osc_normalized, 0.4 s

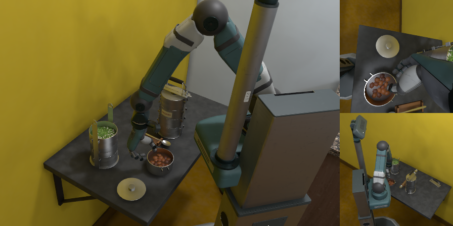R 180 345 89, 5 -60 -80, -6 80 -60, 33, tips 15 23 125, 22 71 125, 4 70 125. Base. Camera -683 583 964, 75 -27 -60, -27 -96 9

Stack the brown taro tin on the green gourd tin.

[-0.001, 0.004, -0.217, 0.000, 0.000, 0.000, 0.32, 0.000, 0.000, 0.000, 0.000, 0.000, 0.000, 0.000, 0.000, 0.000, 0.000, 0.000, 0.000]
